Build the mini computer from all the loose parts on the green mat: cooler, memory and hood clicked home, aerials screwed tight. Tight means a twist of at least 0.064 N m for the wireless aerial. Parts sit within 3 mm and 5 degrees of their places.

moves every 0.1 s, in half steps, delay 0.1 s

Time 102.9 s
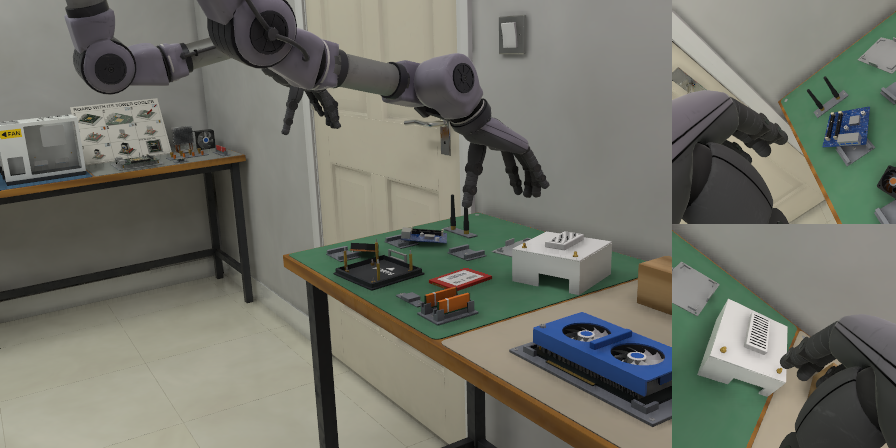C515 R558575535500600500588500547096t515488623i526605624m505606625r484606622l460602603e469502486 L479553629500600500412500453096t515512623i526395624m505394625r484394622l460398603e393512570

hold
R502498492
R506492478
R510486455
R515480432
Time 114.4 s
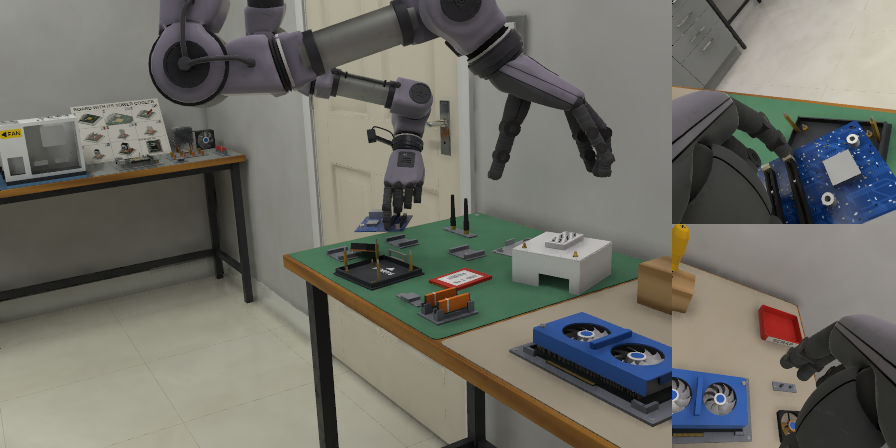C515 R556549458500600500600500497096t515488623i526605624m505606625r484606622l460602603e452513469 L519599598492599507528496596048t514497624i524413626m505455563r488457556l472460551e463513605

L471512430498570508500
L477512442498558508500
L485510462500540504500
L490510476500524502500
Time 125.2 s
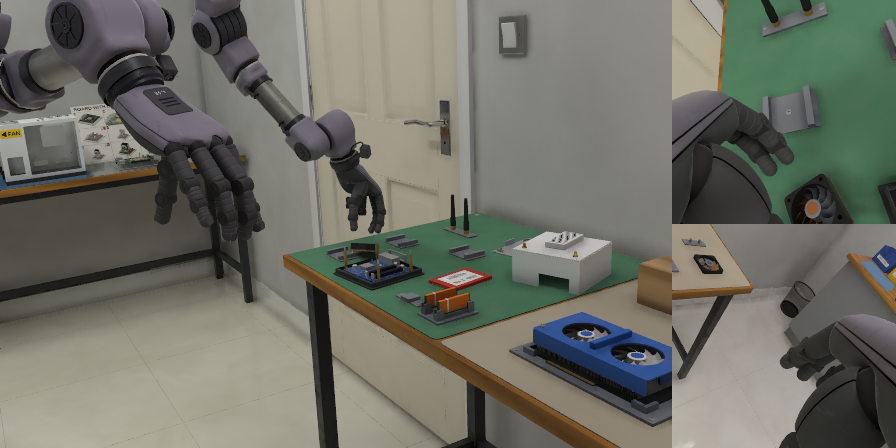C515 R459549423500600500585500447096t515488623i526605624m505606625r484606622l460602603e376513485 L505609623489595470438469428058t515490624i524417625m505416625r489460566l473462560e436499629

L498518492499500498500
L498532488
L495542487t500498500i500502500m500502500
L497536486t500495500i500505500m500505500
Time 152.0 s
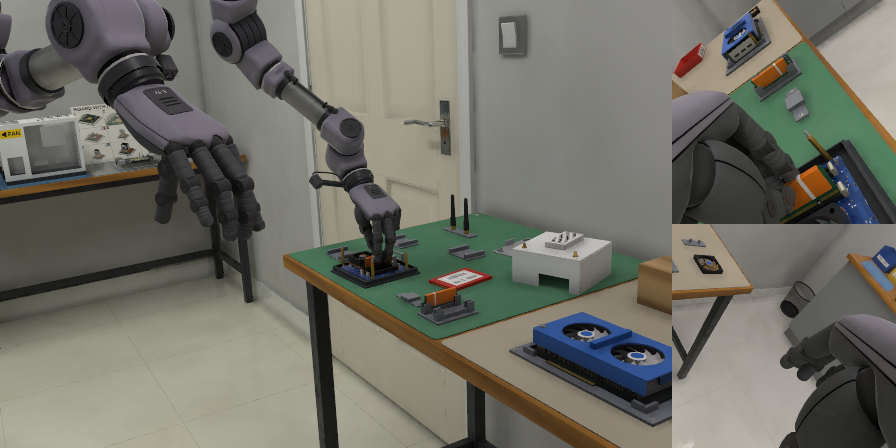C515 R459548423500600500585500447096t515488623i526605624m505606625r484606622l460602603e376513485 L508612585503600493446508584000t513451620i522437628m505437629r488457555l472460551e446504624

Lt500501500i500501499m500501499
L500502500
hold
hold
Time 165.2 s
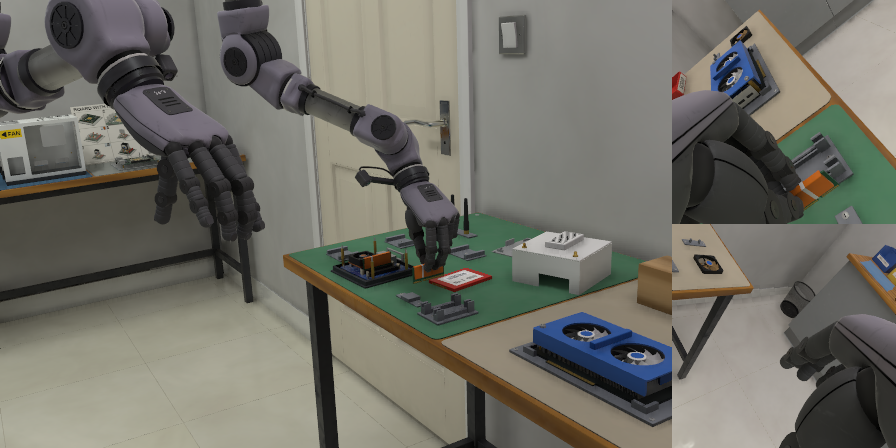C515 R459548423500600500585500447096t515488623i526605624m505606625r484606622l460602603e376513485 L528604545501600499453501588000t515460624i521445625m505446625r488459557l473461552e454514592

L446478616
L449486609500498500500r500499499l500499499
L455504595
L464522575500498500500
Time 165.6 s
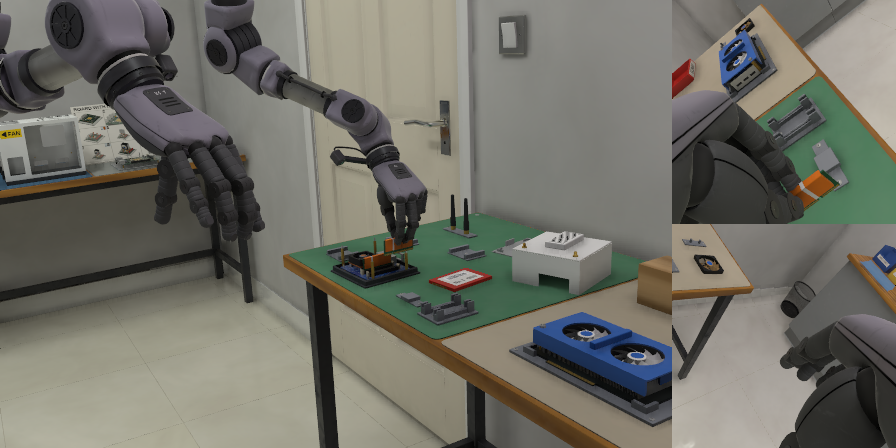C515 R459549424500600500585500447096t515488623i526605624m505606625r484606622l460602603e376513485 L517599569500600499451501587000t515460624i521445625m505446625r488458556l472460552e443507616

L478536547
L487542526501498502500
L496536509
L499526503500500500500
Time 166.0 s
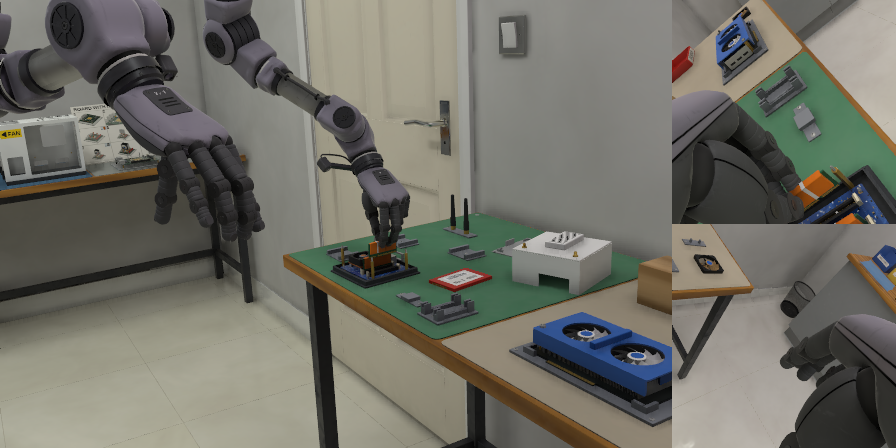C515 R459549424500600500585500447096t515488623i526605624m505606625r484606622l460602603e376513485 L512605580500600500450500586000t515460624i521445625m505446625r488457556l472460551e443504622

L500514500
hold
hold
hold
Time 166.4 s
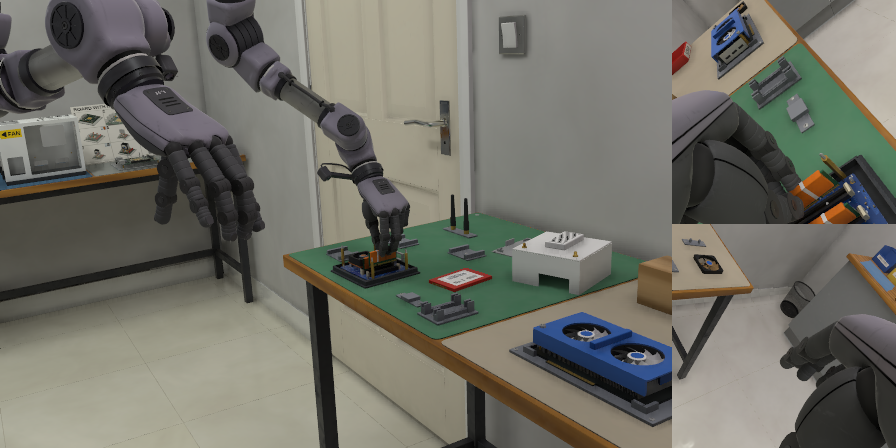C515 R459549423500600500585500447096t515488623i526605624m505606625r484606622l460602603e376513485 L512609581500600499450501586000t515460624i521445625m505446625r488457556l472460551e445506620

L500502500501502497500
L500506500
L498508501501504497500
L500506500501504497500
hold
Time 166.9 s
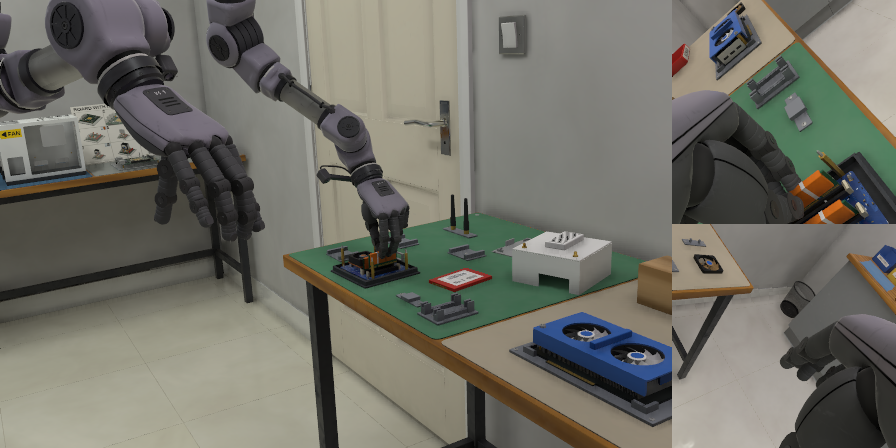C515 R459549423500600500585500447096t515488623i526605624m505606625r484606622l460602603e376513485 L512610581502600500451501587000t515460624i521445625m505446625r488457556l472460551e445506620

L499500498499502498500
hold
L500500500500500500500
hold
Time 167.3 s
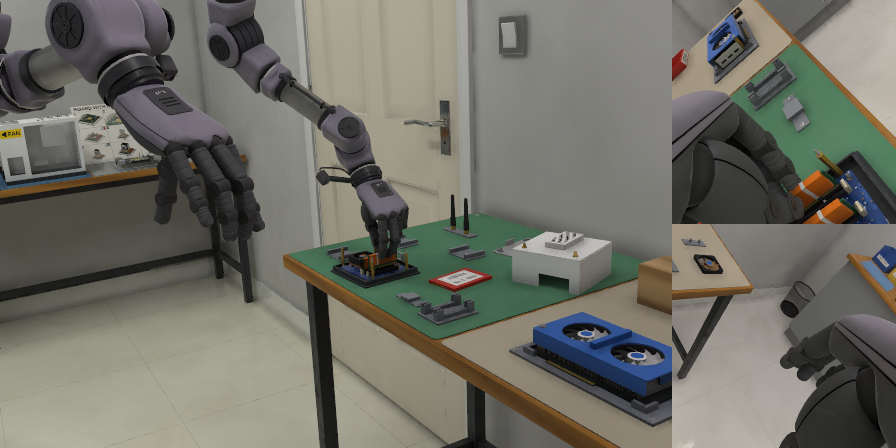C515 R459549424500600500585500447096t515488623i526605624m505606625r484606622l460602603e376513485 L511610581503600500453502588000t515460624i521445625m505446625r488457556l472460551e445506619

hold
L500504500t506466481i498519491m500519489
L500510500500502500500t506463479i498520490m500520488
L500512500i498521490
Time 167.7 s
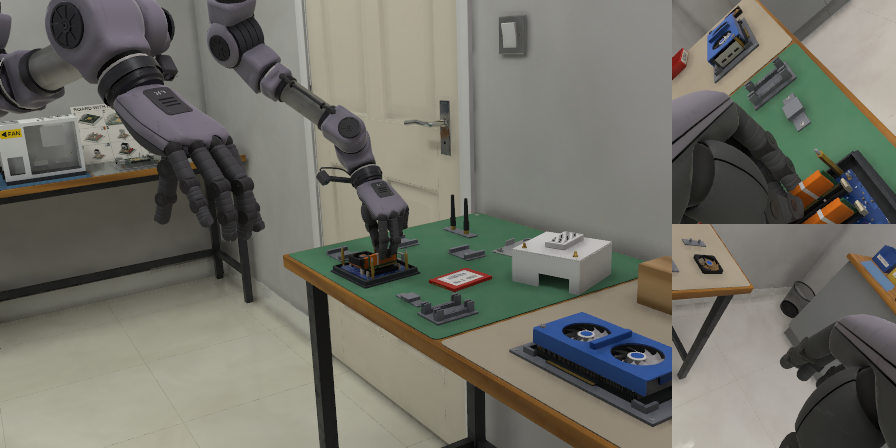C515 R459549424500600500585500447096t515488623i526605624m505606625r484606622l460602603e376513485 L512611581503600500453502588000t515460624i521445625m505446625r488457556l472460551e445506619

L501510502501502502500
hold
L499508503
hold
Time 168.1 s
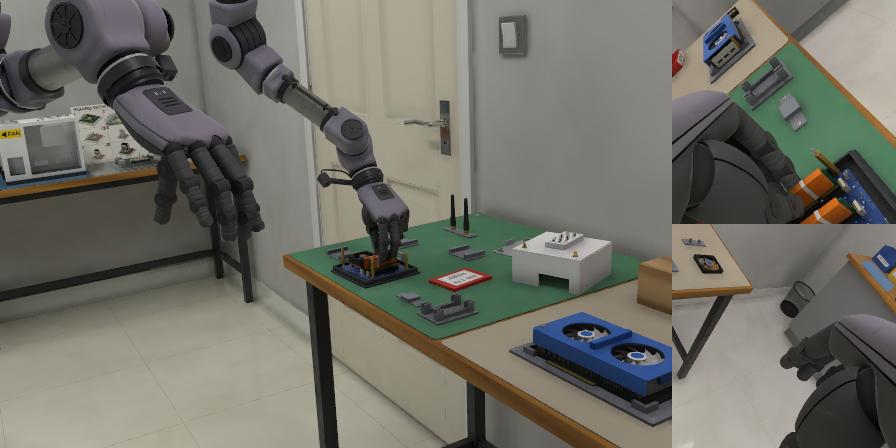C515 R459549423500600500585500447096t515488623i526605624m505606625r484606622l460602603e376513485 L512612580503600500454501589000t515459624i521445625m505446625r488457556l472460551e446506618

hold
L498508505t506460476i498524488m500522487
Lt507460475i498524487
hold
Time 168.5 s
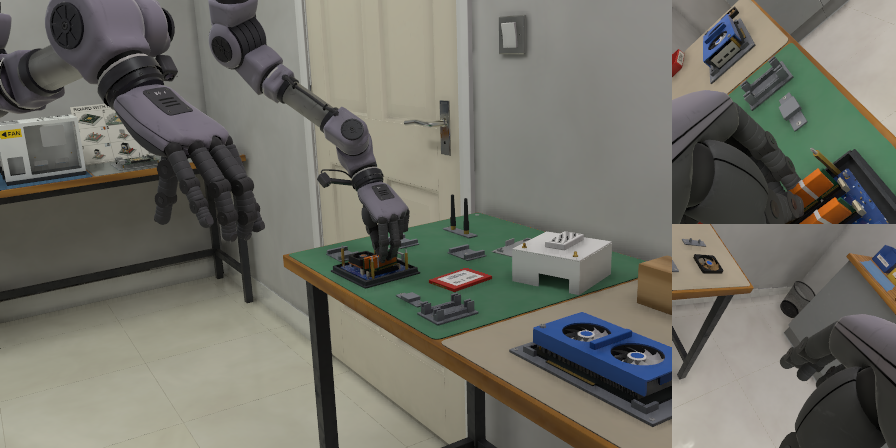C515 R459549423500600500585500447096t515488623i526605624m505606625r484606622l460602603e376513485 L512612580503600500454501589000t515459624i521445625m505446625r488457556l472460551e446506618

L498508508m500522486
hold
hold
hold
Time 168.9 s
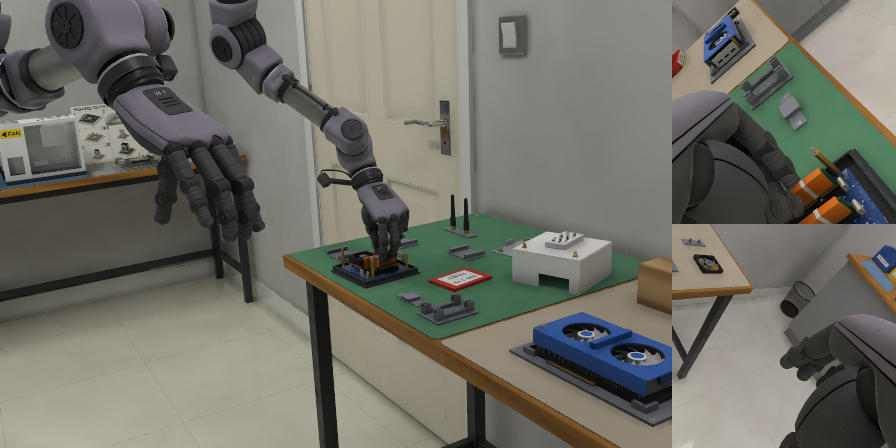C515 R459548423500600500585500447096t515488623i526605624m505606625r484606622l460602603e376513485 L512612580503600500454502589000t515459623i521445625m505446625r488457556l472460551e446506619

L498510508
hold
L498512508
hold
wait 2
